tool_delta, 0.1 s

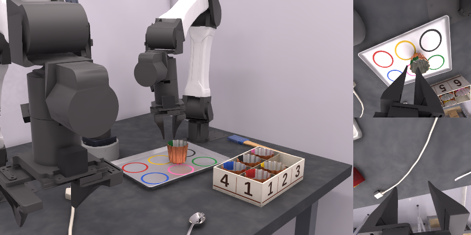R -176 265 478, -3 100 1, 75 1 66, 75. L -20 311 940, 8 100 -6, 99 -7 12, 22. Camera 386, 0 27 96, 100 0 0

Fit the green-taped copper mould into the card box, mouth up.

R500500500 L499497502500500499500
